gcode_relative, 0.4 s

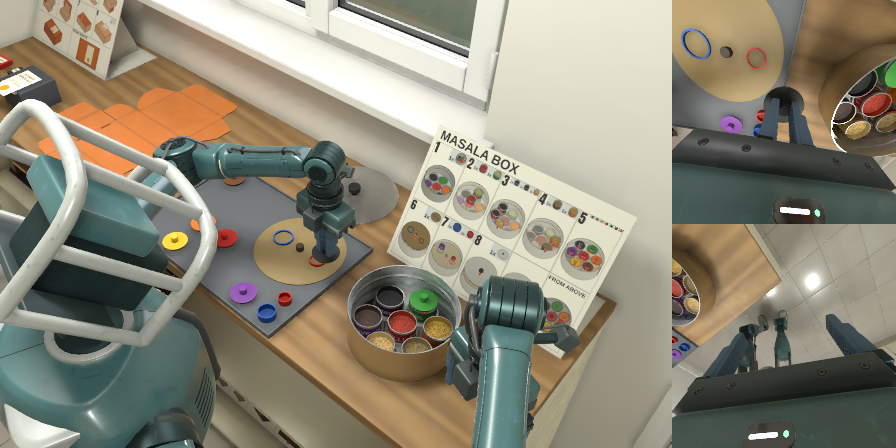R 442 -237 290, 0 0 -100, 0 -100 0, 110. L 459 266 122, 0 0 -100, 37 -93 0, 15. Base. Camera 86 -553 1035, 31 65 -69, 90 -43 0

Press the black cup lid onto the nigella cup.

T2 G91 G1 X57.2 Y-70.6 Z4.2 A0.0 B0.0 C0.0 S0.0
